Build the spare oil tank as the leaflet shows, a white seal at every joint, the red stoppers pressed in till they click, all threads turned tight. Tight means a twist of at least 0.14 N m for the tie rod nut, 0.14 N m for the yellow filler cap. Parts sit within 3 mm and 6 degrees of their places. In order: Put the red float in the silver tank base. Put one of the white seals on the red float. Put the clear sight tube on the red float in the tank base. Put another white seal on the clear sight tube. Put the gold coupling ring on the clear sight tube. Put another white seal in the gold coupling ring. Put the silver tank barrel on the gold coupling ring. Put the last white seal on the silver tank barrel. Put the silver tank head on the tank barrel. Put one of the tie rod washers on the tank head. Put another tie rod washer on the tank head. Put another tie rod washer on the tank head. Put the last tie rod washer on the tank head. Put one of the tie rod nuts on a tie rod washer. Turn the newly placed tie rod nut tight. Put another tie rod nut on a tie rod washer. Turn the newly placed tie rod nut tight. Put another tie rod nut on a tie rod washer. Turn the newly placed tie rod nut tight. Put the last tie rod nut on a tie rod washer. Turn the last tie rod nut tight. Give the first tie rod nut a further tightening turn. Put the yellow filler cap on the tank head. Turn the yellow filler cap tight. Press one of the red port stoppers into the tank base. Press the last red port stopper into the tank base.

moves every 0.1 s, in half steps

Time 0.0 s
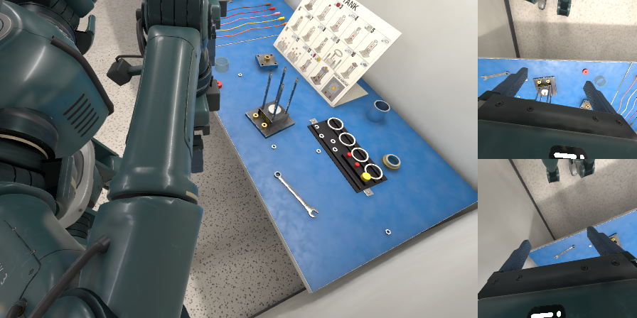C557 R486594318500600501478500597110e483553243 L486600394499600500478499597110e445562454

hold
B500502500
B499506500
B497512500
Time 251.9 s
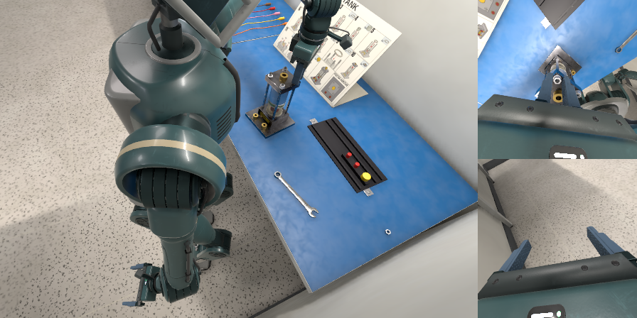C557 R417776281418557502502500600110e478671271 L552624400500600500460500408019e529579471

L500500500500384500500
L500500500500384500500
L500500500500384500500
L500500500500382500500
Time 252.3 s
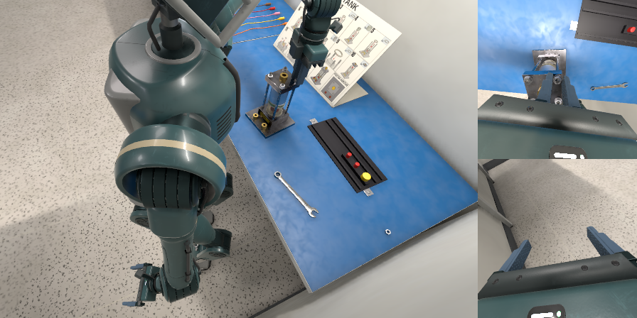C557 R417776281418557502502500600110e477671271 L552624400500600500542500409019e528576471

L500498500500384500500e492482501
L500500500499388502500
L500500500499408502500
L500500500500432500490
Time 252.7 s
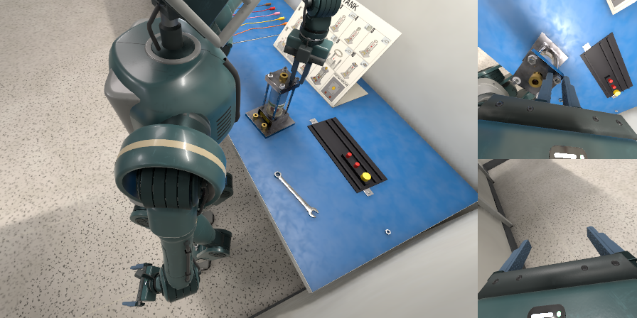C557 R417776281418557502502500600110e477671271 L552624400500600500591500459019e527573471

L500500500500460500500
L500500500500486500500
L500500500500522500500
L500500500500556500500
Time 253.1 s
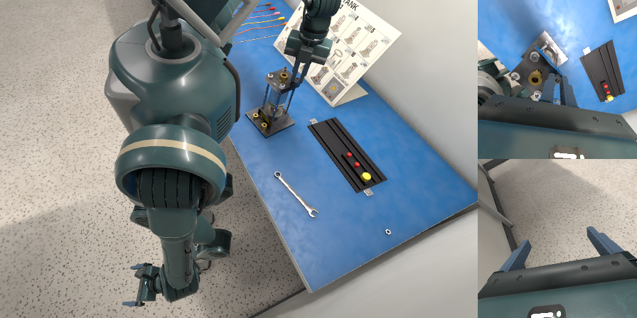C557 R417776281418557502502500600110e477671271 L552624400500600500592500460012e526572471

L500500500500586500496e503506500
L500500500501604498500
L500500500501612498500
L500500500500616500500
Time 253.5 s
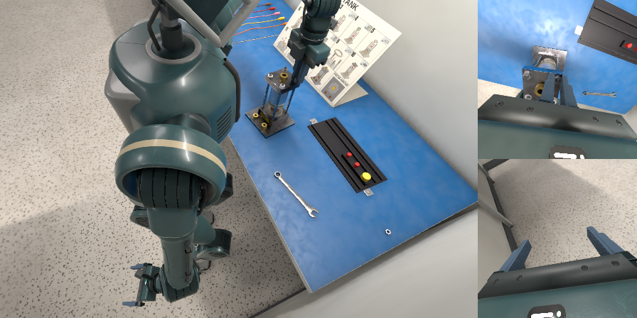C557 R417776281418557502502500600110e477671271 L552624400500600500540500408012e527575471

L500500500500616500500e504512501
L500500500501616498500
L500500500501616498500
L500500500501616498500
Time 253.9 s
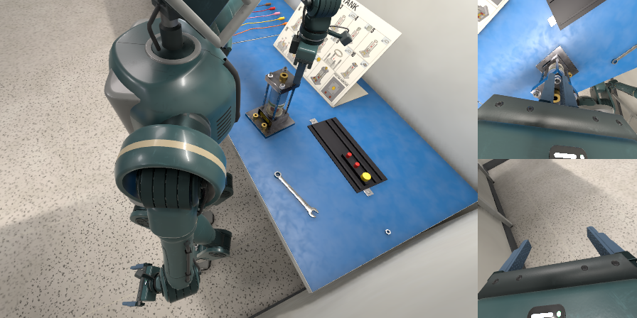C557 R417776281418557502502500600110e478671271 L552624400500600500459500409012e529578471

L500500500500616500500e504512501
L500500500500616500500
L500500500501616498500
L500500500501616498500
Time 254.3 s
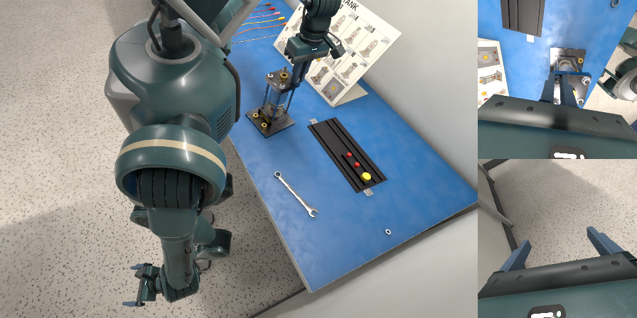C557 R418776281418557502502500600110e478671271 L552624400500600500405500469012e530581471

L500500500501616498500e504512501
L500500500500616500500
L500500500500616500500
L500500500501616498500e504508498
